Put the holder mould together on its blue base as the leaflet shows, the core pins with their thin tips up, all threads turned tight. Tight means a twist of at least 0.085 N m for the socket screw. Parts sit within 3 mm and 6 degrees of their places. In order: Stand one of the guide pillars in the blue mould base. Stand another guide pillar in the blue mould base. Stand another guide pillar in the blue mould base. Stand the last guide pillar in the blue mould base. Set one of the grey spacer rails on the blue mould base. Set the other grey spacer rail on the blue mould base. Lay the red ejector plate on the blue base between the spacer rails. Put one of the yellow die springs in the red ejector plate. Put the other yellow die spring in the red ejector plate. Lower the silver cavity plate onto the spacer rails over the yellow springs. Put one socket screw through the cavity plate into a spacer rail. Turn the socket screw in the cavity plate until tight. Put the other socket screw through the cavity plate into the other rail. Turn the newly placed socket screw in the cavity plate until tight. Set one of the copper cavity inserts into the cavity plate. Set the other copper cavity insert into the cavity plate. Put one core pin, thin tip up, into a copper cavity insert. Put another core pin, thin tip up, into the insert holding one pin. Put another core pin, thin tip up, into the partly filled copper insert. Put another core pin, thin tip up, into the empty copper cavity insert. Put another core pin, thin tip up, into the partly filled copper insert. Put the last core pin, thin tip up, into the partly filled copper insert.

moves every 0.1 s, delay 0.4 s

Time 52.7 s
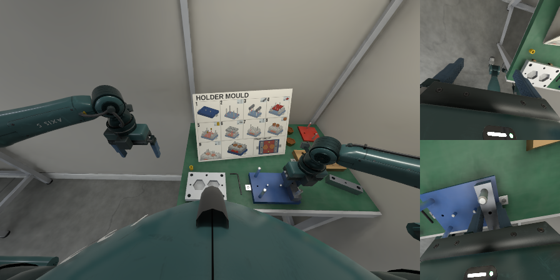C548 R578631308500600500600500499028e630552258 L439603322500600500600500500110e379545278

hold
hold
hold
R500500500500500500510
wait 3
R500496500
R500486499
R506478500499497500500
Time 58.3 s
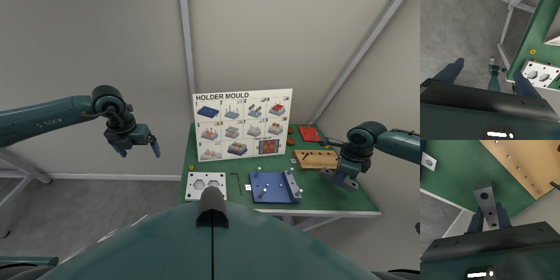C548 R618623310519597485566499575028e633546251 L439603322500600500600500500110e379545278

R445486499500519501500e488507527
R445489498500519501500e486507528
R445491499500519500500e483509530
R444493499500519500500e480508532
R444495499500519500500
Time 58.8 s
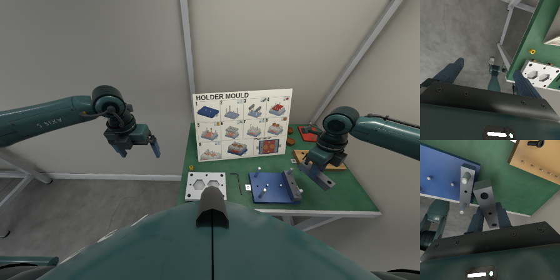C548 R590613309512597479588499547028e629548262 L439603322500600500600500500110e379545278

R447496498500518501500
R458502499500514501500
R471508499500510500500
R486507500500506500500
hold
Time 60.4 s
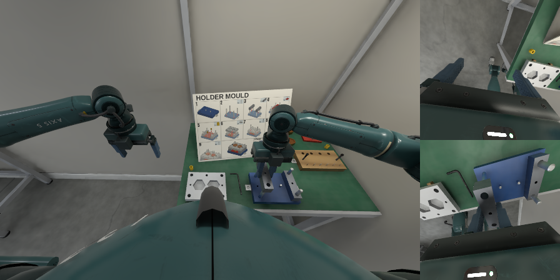C548 R548613308500597476600499498028e613558284 L439603322500600500600500500110e379545278

R500503500
R500501500
hold
hold
R500510500
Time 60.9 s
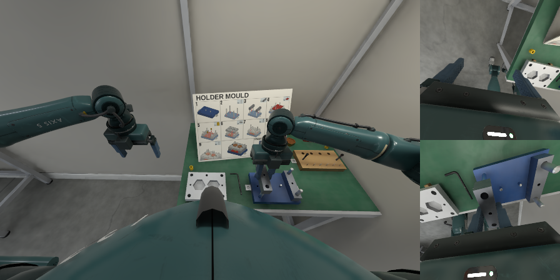C548 R548616308500597476600499498028e613559284 L439603322500600500600500500110e379545278

R500522500
R500528499
R500525500
R500519500
R500511500
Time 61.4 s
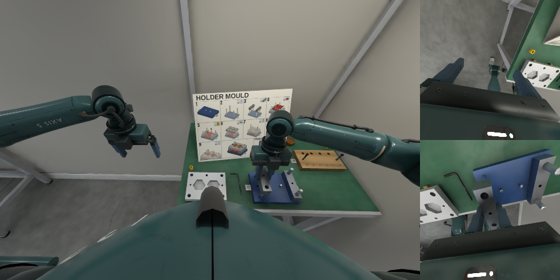C548 R548620308500597476600499498028e612561284 L439603322500600500600500500110e379545278

R500504500
hold
hold
R500498500
hold
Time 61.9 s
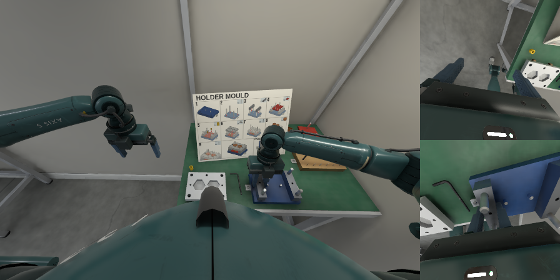C548 R548631308500597476600500498028e611565283 L439603322500600500600500499110e379545278

hold
hold
R500500500500500500510
hold
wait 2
R500500500
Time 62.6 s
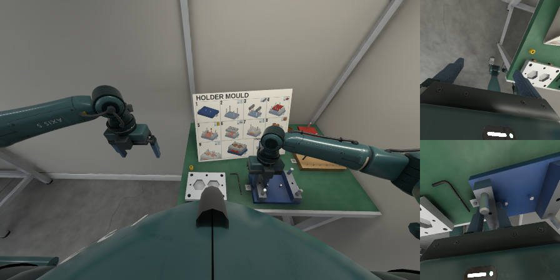C548 R548631308500597476600500498032e611565283 L439603322500600500600500499110e379545278

R500491500
R500480500
R499467500
R500457500
R500452500
R500451500
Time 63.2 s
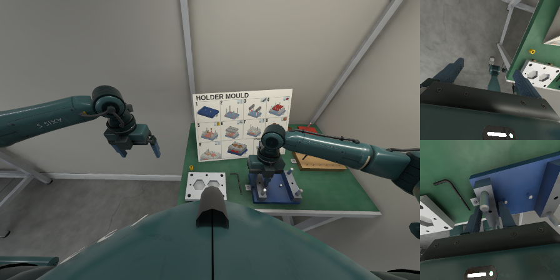C548 R548627308500597476600500498038e612564283 L439603322500600500600500500110e379545278

R500450500
R500449500e500477507
R500450500e499468508
R500451500e500461506
R500450500e500459505
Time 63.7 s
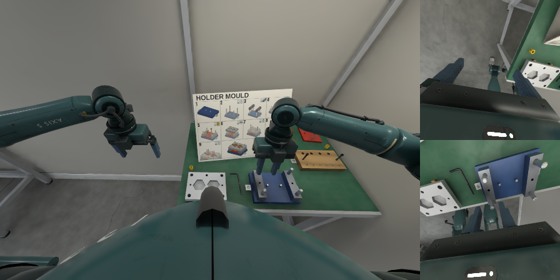C548 R548602308500597477600500498038e613555285 L439603322500600500600500500110e379545278

R500451500e499457501
R499454500e497460500
R499458500e496466499
R500473500e497479499
R501490500
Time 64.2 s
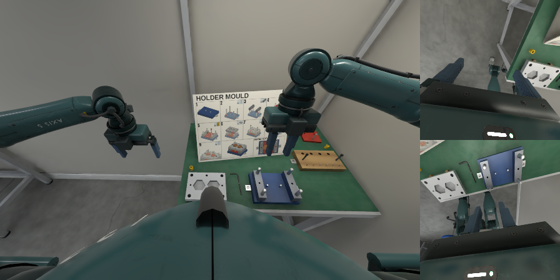C548 R548575308500597477600499498038e613534288 L439603322500600500600500499110e379545278

R500499500
hold
hold
B501497504
B503491513
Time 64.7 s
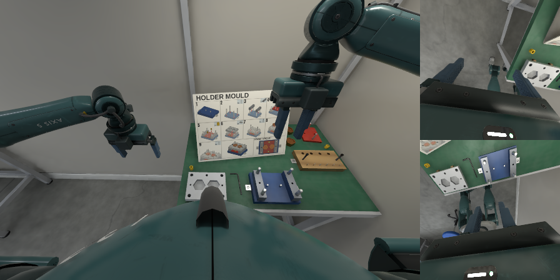C548 R547563308500597476600499498038e613525287 L439603322500600500600500499110e379545278

B505483523
B507476532
B508471538
B509468542
B510468543
B510470542
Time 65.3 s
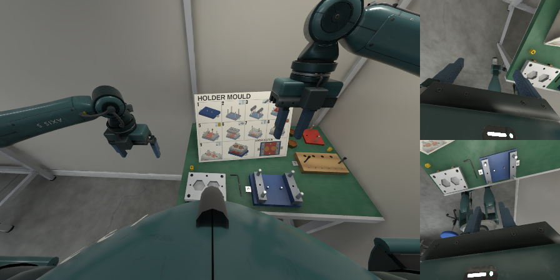C548 R547563308500597476600499498038e613525289 L439603323500600500600500499110e380545277

B508473537
B506478530
B504485521
B502493510
hold
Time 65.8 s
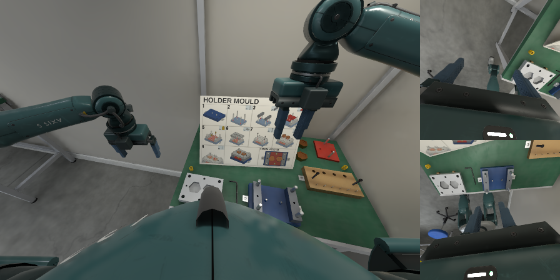C548 R547563308500597476600499498038e613525289 L439603322500600500600500500110e379545276

hold
hold
hold
R518506510501510500507
R536512520503520500514
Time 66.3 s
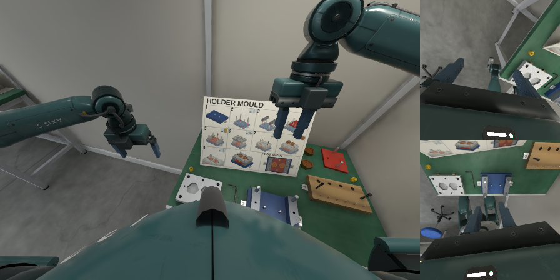C548 R547563308500597476600500498038e612525287 L439603322500600500600500500110e379545278

R546516524503526500500
R547516525503527499509
R546516526503527498500
R547516526503526498508
R548516526503527498500
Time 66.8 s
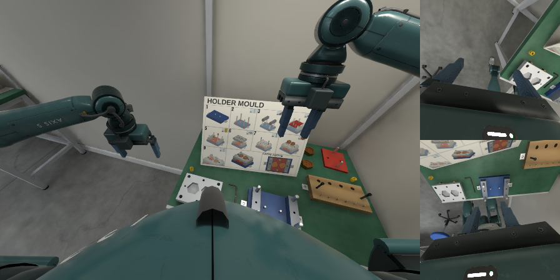C548 R557567313496598479598500479052e620529280 L439603323500600500600500500110e379545278

R548516525503527497507e508504486
R548515526503527497500e505503491
R548515526503527497507e503501494
R549517525503527497500
R549517524502527496508
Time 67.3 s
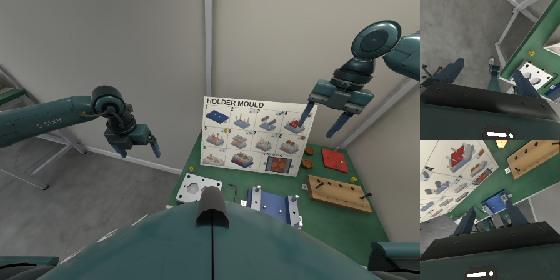C548 R582575327490599488575500434071e626533270 L439603323500600500600500499110e379545278

R549519520502527496500
R549522517502527496508
R549526511501528496500
R548528506500528496507
R546532501500528496500
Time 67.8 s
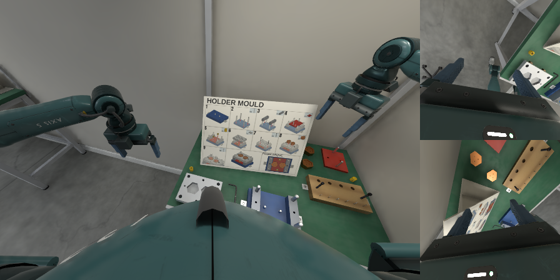C548 R609584340491600496534499406089e627535269 L439602323500600500600500500110e379545278

R543535498500527496504
R535542498500522497500e497510504
R526546499500515498500
R515545500500507498500
R507539500501502499500
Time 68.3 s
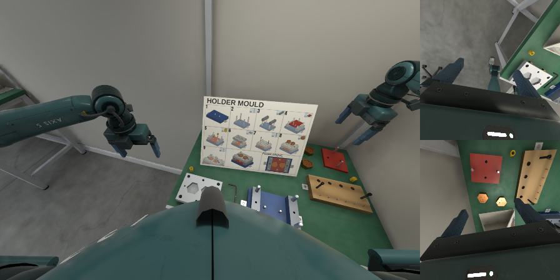C548 R635599343497600500482499402108e627540270 L439602323500600500600500499110e379545278

R501522500
R500507500
hold
hold
hold
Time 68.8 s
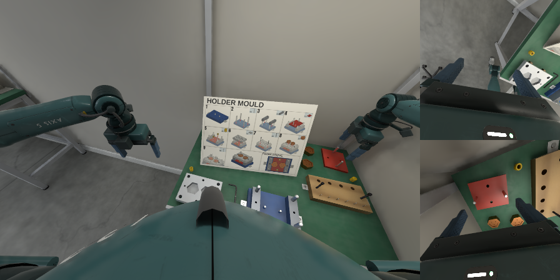C548 R645621343500600500464500407108e624547273 L439602322500600500600500500110e379545278

R500500500
R501507499
R503520498499501500500
R503529499
R501530500
R500522500
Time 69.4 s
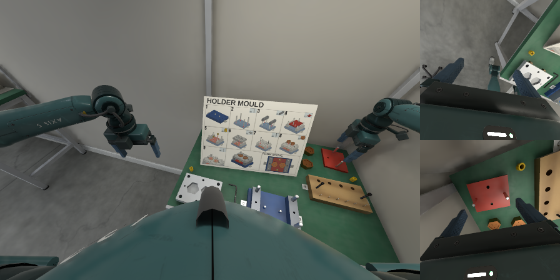C548 R645622343500600500464500407108e624547273 L439602323500600500600500500110e379545278

R500511500
R500503500
hold
R500500500500500500460
R500500500500500500460
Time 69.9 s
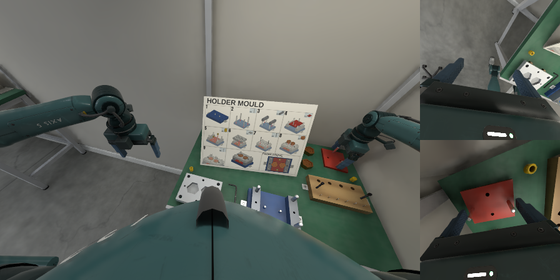C548 R646635342500600499463499407108e620553277 L439602322500600500600500499110e379545278

R500500500500500500460
R500500500500500500460
R500500500500500500490
R500500500500500500490
R500500500500500500490
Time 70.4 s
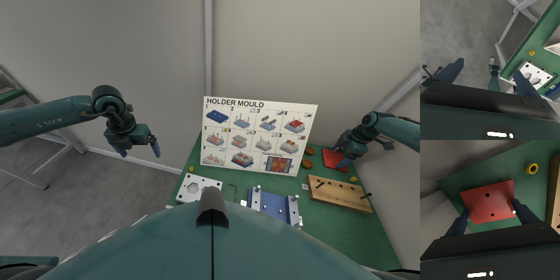C548 R646635342500600499463499407092e620553277 L439602323500600500600500500110e379545278

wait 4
R498483500
R495465500e511479490
R491448501
R486441500
R484440501
R483442501
R483443501
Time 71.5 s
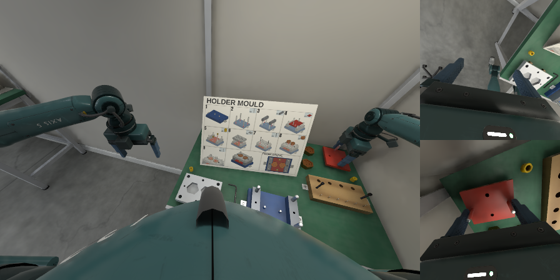C548 R644626342500600499464499407092e624547273 L439602322500600500600500500110e379545278

R484443501
R483443501e500482499
R483444500e499481501
R484447500e497482504
R486453501
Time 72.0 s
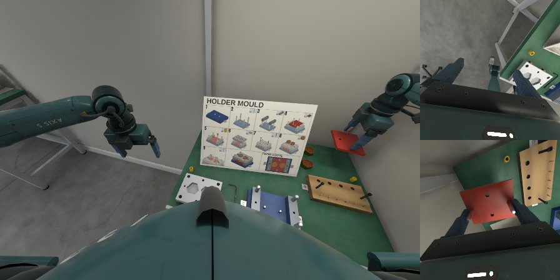C548 R636597342500600499463499407092e627538268 L439603322500600500600500500110e379545278

R491470501
hold
hold
R500498500
hold
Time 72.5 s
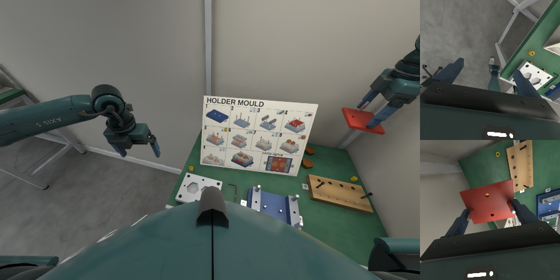C548 R628570342500600499463499407092e626529269 L439602322500600500600500499110e379545278

hold
R499497499
R498496499
hold
hold
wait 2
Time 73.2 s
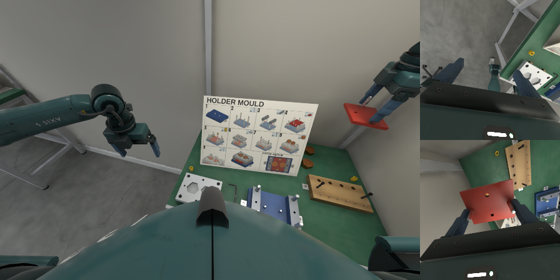C548 R628570342500600499463499407092e626529269 L439602322500600500600500500110e379545278

B497505500
B493512500
R498496499 B488520501
B484526501
B481530501
B480531501
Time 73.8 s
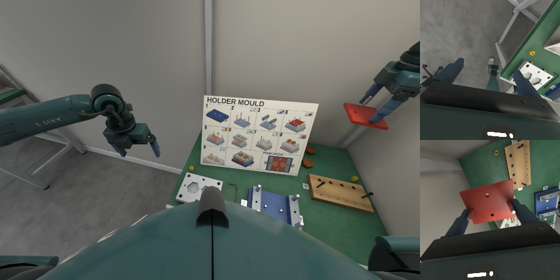C548 R628570342500600499463499407092e625529269 L439602322500600500600500500110e378545277

B481530501
B483526501
B487520501
B492513501
hold
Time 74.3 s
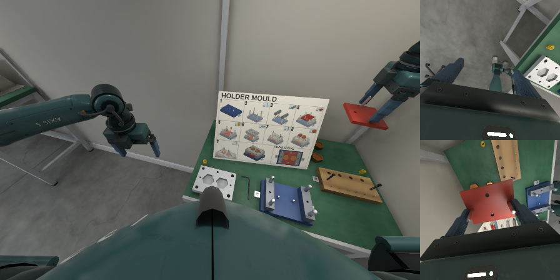C548 R628569342500600499463499407092e626529269 L439602323500600500600500500110e379545278

hold
hold
hold
hold
hold
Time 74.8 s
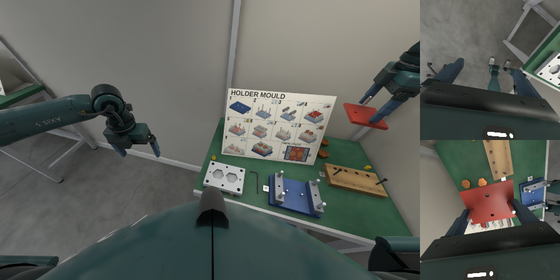C548 R628569342500600499463499407092e626529269 L439602322500600500600500499110e379545278

hold
R498499498
R487507489500499500500
R475517479
R469522473500498500500
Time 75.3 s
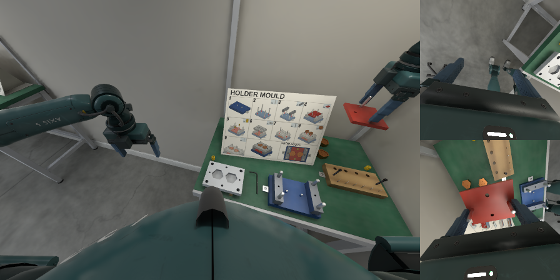C548 R628569342500600499463499407092e626529269 L439602322500600500600500500110e379545278

R467523471500498500500
R466524471500498500500
R465525471500498501500
R466525471499498501500
R466525472499498500500
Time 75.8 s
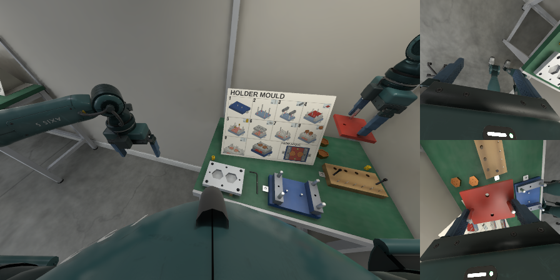C548 R616579332500600500466500406092e631533259 L439602322500600500600500500110e379545278

R466525472500498500500
R466524471500498500500
R466524471500498500500
R466525472499497500500
R468528473
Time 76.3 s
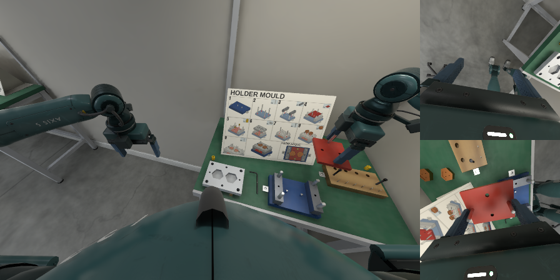C548 R597594317500600500469500405092e633537251 L439602322500600500600500500110e379545278

R473531477500498500500
R482531484e498505508
R491527492e498503508
R497515498e499501505
hold
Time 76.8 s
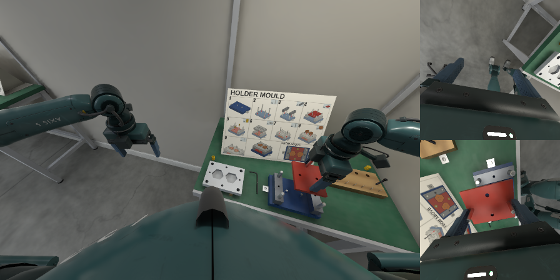C548 R580610303501600500473500404092e633540252 L439602322500600500600500500110e379545278

hold
hold
hold
hold
R501498500
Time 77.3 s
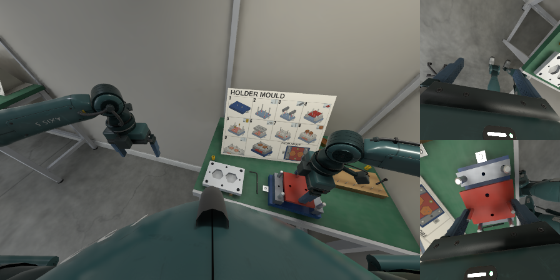C548 R578618301500600500474500404092e632541254 L439602322500600500600500499110e379545278

R501498501
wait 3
R501498499500500501500
R502499497500501502500
R502501497
R501502498
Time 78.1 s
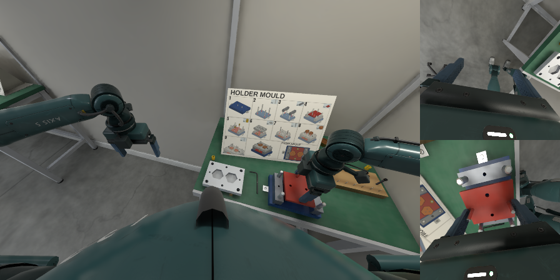C548 R578618301500600500474500404092e632541254 L439602322500600500600500500110e379545278

R500503500
R499503500
R499503499
R500503499
R500504500
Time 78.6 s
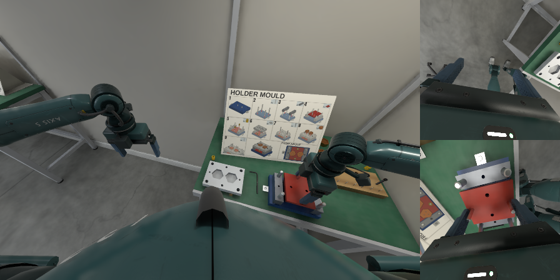C548 R579620300498600500473499404092e633542253 L439602322500600500600500500110e379545278

R500504500
R500503500
R500503500
R499503500
R499503500
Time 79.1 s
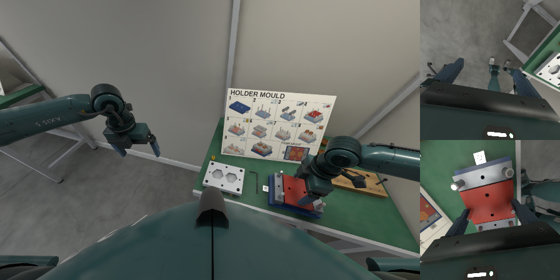C548 R579623300498600500473499404092e633542254 L439602322500600500600500500110e379545278

R500503500
R500503500
R500503500
R500502500
hold
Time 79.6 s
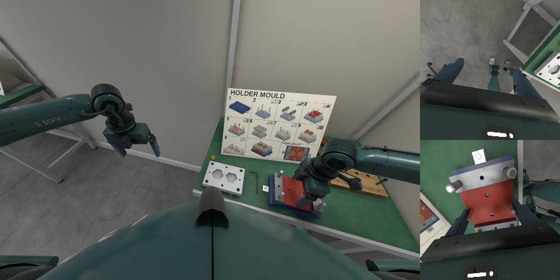C548 R579626300498600500473499404092e632543255 L439602322500600500600500500110e379545278

hold
R500501499500500500512
hold
hold
hold
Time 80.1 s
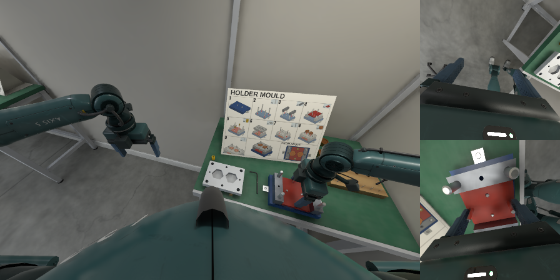C548 R579628300499600500473500404092e632544255 L439602322500600500600500499110e379545278

R500498500
R500488500
R500476500
R497465502500499500500
R491461505500497500490
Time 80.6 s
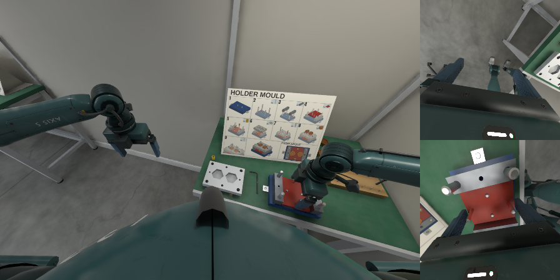C548 R579628300499600500473500404104e632544255 L439602323500600500600500500110e379545278

R477475513500487500500
R463493521499476500480e484499547
R455504526499472500500e477500557
R454508526500472500471e470503556
R453509526501472500500e468504551
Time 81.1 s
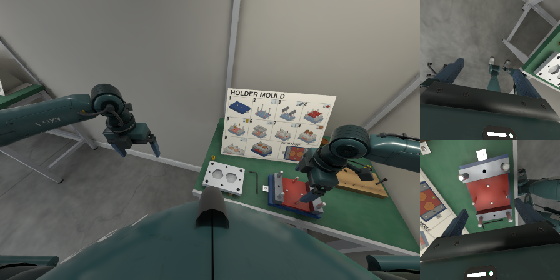C548 R574613303498600500481500402104e632541257 L439602323500600500600500500110e379545278

R453509526501472500462e463504548
R454509527500472500500
R453508526500472500471
R454508526501473500500
R454508526501472501479
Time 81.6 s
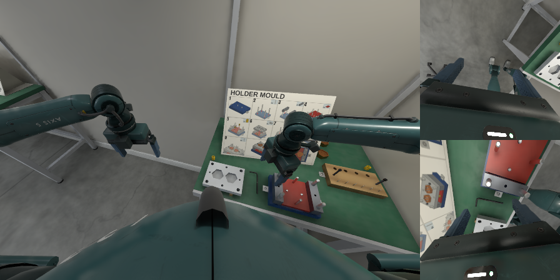C548 R550616317499600499532500405085e616542285 L439602323500600500600500500110e379545278

R454508527501472501500e454504526
R453509527501472500488
R454508526501473500500
R456509525501474501495
R465513520501479501500
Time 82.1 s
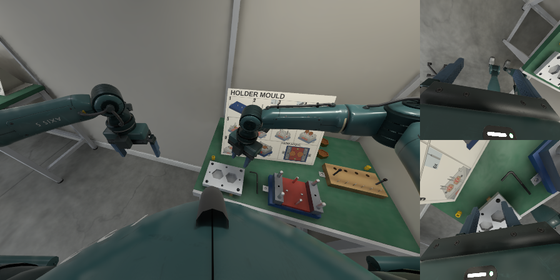C548 R525621331500600499575500434046e592546303 L439602323500600500600500500110e379545278

R476517514500485500500
R489511508501492500500
R497504502
hold
hold
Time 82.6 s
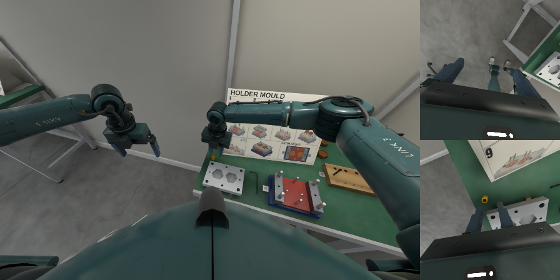C548 R505627342500600499596500471033e569551310 L439602323500600500600500499110e379545278

R501509502500501501500
R502518503
R502520501
R500516500
R500510500e497502500
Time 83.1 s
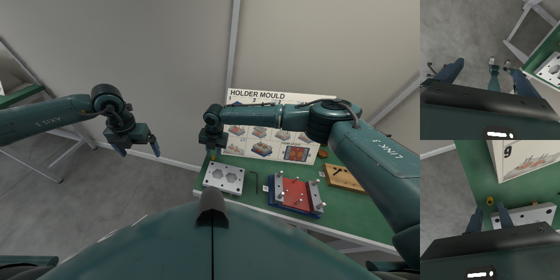C548 R504630343499600500596501473033e568553309 L439602323500600500600500499110e379545278

R500505500
hold
hold
R500500500500501500467
hold
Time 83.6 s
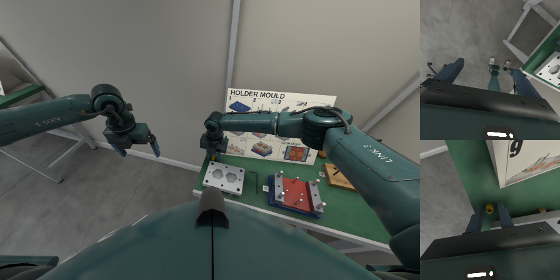C548 R504637344499600500596501473033e566556309 L439602322500600500600500500110e379545278

R500500500500500500500
hold
hold
hold
hold
hold
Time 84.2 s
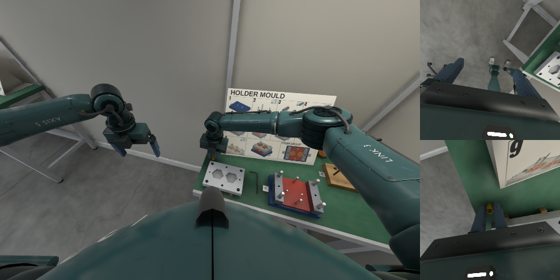C548 R504637344499600500596501472016e566556309 L439602323500600500600500500110e379545278

R508487497
R517476493
R530475488
R541482482
R547485480e549484486
R548486480
R548486480
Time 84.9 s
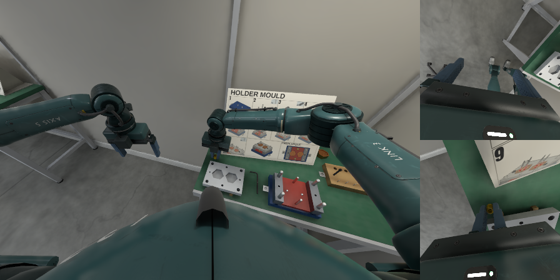C548 R508632342499600501596501472015e571553309 L439602322500600500600500499110e379545278

R548486479
R548486480
R549486480e540486468
R548486480
R547485480499500499500
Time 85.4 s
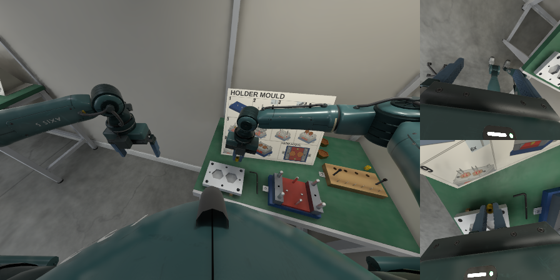C548 R534623331498600501596502472015e602545297 L439602323500600500600500499110e379545278

R548486480
R548486480
R549489479
R545494481
R532508487
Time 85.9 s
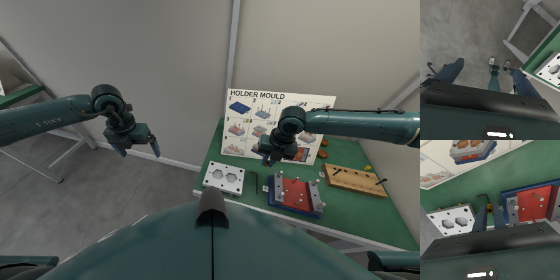C548 R560615320499600500596501472015e622539277 L439602323500600500600500500110e379545278

R517521493
R507518497500500499500
hold
R500500500
hold
